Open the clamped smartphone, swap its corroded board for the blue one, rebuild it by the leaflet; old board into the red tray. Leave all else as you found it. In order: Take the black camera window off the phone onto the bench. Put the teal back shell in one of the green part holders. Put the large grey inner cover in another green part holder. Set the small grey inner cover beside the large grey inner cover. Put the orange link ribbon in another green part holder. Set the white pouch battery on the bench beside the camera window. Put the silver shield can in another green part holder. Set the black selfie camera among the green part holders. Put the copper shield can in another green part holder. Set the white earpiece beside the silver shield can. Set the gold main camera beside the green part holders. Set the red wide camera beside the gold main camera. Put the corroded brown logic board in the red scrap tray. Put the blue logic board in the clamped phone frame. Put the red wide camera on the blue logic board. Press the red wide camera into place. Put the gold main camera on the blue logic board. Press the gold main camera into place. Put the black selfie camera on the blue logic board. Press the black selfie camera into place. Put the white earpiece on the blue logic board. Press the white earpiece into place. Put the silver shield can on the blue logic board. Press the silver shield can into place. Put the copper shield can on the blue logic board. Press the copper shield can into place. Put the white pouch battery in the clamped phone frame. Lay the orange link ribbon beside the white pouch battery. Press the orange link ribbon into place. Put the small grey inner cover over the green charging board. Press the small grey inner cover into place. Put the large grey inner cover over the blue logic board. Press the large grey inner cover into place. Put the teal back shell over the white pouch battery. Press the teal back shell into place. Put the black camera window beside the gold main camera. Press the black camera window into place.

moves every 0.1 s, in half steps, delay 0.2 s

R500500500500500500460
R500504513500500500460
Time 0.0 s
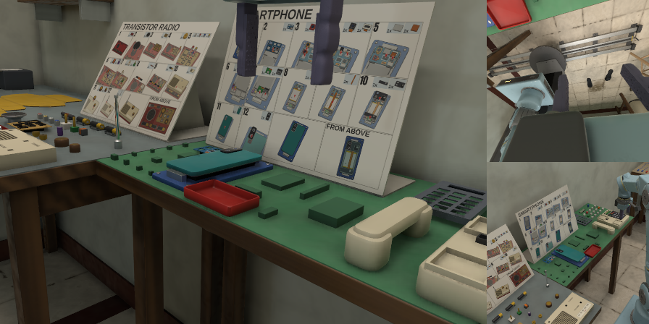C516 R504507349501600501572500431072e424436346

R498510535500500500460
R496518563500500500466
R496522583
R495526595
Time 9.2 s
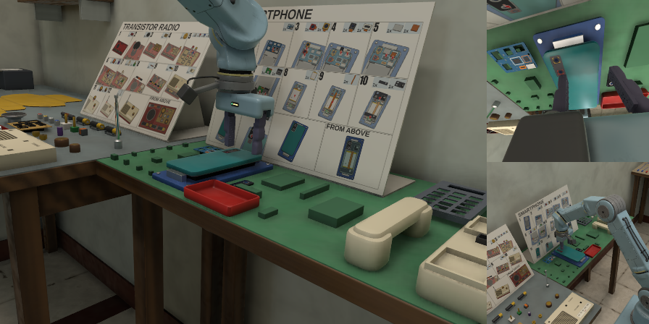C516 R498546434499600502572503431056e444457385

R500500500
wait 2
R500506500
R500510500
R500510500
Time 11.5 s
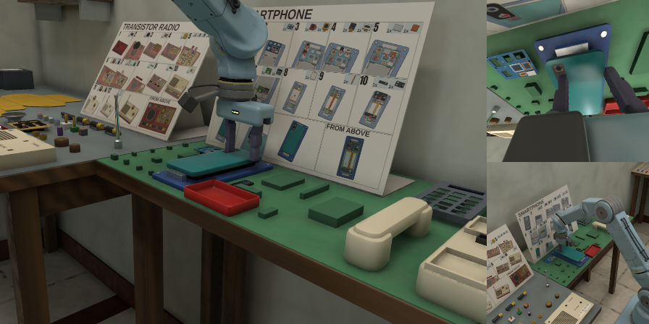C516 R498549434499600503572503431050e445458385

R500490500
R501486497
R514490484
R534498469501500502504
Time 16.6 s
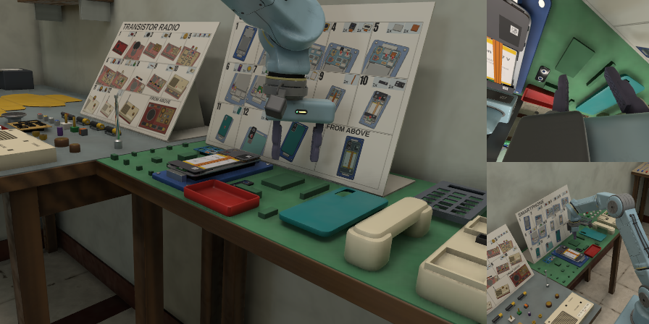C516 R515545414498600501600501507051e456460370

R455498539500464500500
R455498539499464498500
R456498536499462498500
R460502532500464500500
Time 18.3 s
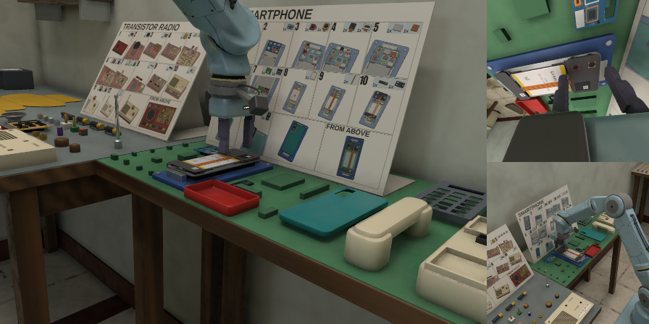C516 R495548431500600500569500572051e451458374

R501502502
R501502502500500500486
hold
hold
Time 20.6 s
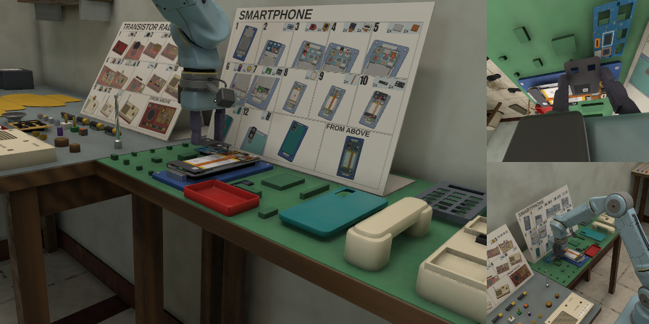C516 R478546437500600500569500572044e443452376

R475524508
R490524503
R498518501502500499500
R500512500
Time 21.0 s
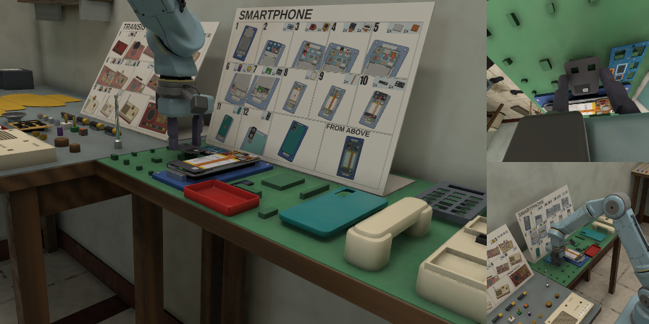C516 R471551440500600500570500572044e442453379

hold
R500502500
hold
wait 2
R500500500500500500510
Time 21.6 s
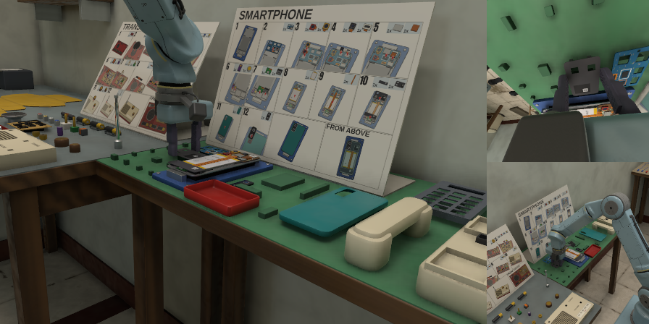C516 R471553440500600501570499572044e442453379

hold
R500500500500500500504
hold
hold
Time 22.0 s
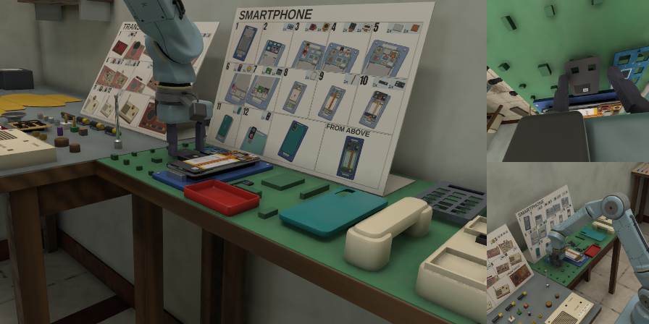C516 R471553440500600501570499572054e442453379

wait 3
R499498498
R499496498
R499492498
R501486497
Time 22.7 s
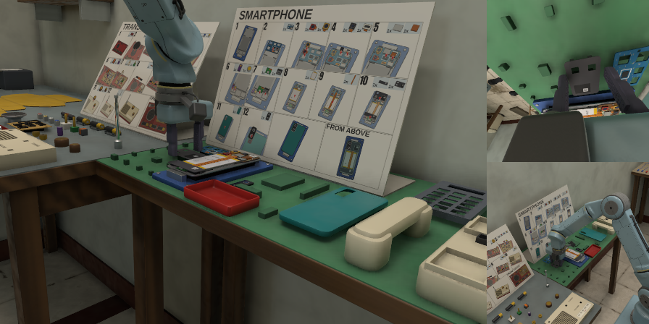C516 R471552439500600501569499572050e442453379

R502476490
R504470478500500500476
R508474453
R512482431
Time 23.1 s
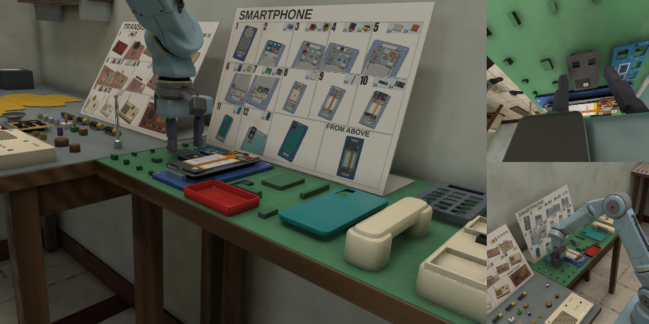C516 R471548438500600501570499572050e440450376

R513488419
R514494418
R513500424
R510506436
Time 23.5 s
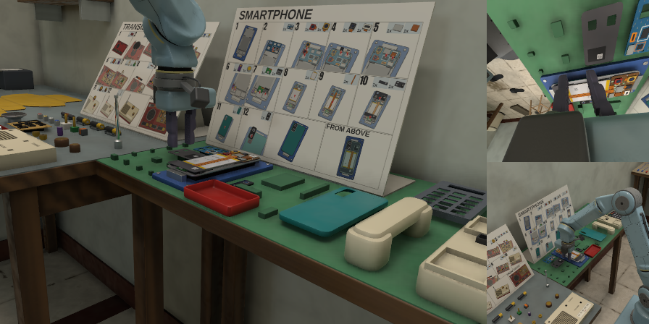C516 R474545423501600501569499572026e437445366

R506512459
R504516478498500501500
R502512490
hold
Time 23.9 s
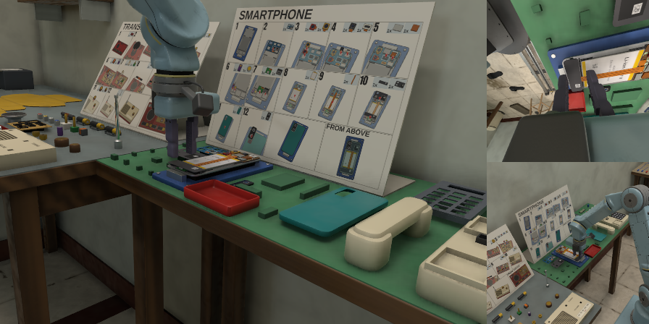C516 R476546411501600501569499572026e437444361

hold
hold
R501504502
R503510501
R503510501
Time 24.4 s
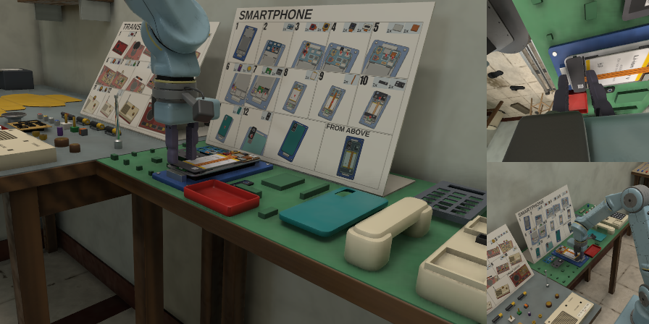C516 R476547410500600501569499572026e437444361

R500506500
R501504502
hold
R503500501
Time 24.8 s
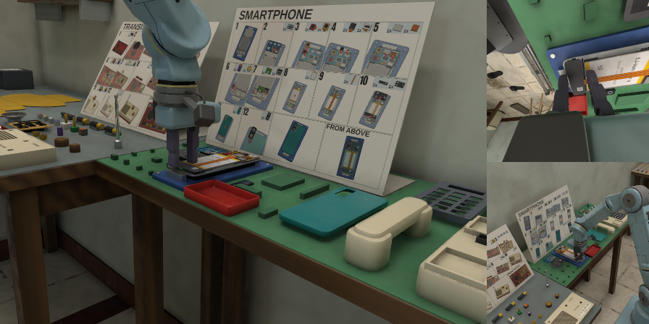C516 R477549411500600500569499572026e438445362

R503500501500500500487
hold
hold
hold
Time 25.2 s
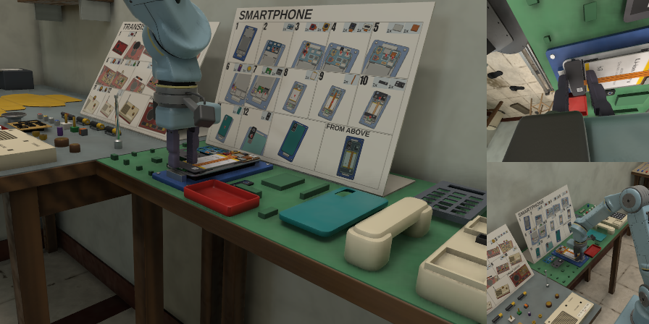C516 R477549411500600500569500572022e438445362

hold
hold
hold
hold
R501498502
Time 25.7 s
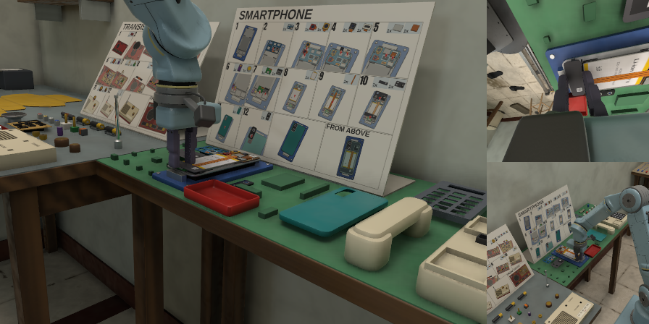C516 R477549411500600500569500572021e438445362

R501492502
R501486502
R499486503
R490488516
R476490537500500500504
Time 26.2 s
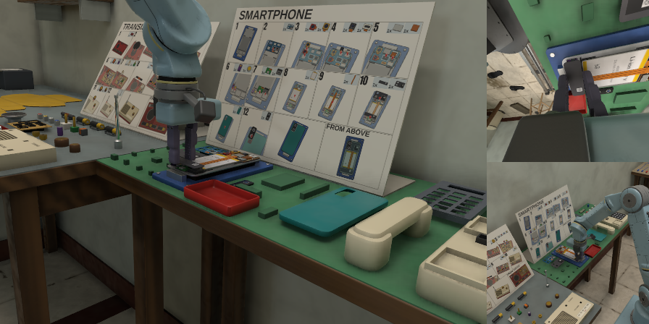C516 R477547411500600500569499572021e437444361

R463496559
R455500575
R457510574
R460518563
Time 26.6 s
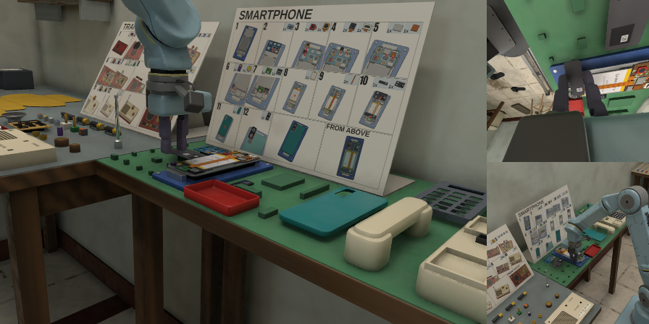C516 R469546423500600500569500572021e435444367

R475526540
R489526519502502499500
R496524506
R498518501
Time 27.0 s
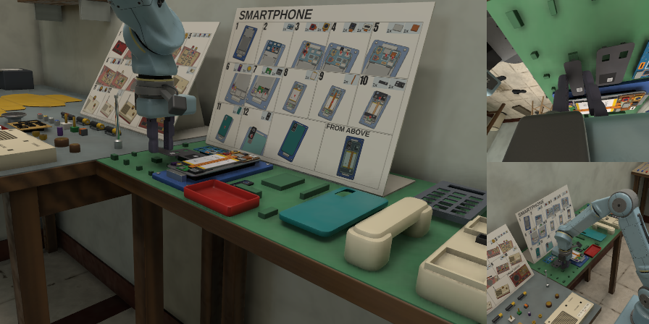C516 R464551432500600501570499572021e436447375

R500512500
R500506500
hold
hold
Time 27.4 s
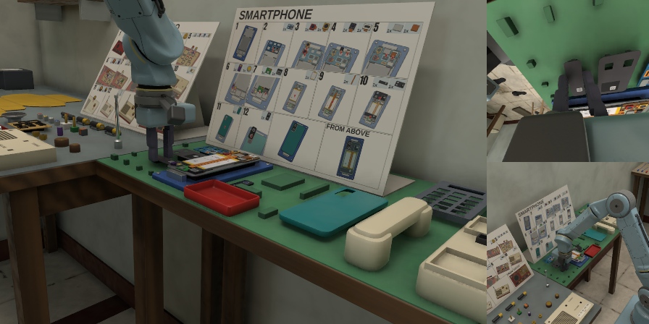C516 R463554432500600501570499571021e437448376

hold
R500500500500500500510
hold
R500500500500500500504
hold
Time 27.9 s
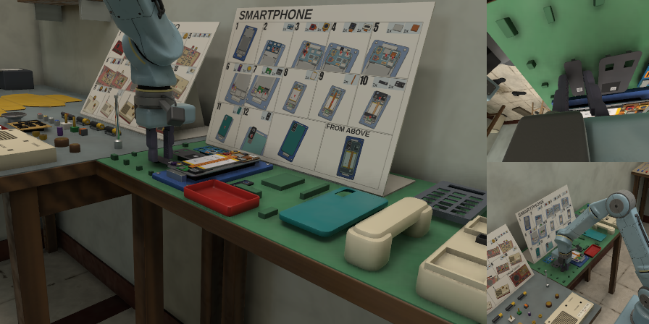C516 R463554432501600501570499571031e437448376

hold
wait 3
R499498498
R499496498
R497492499
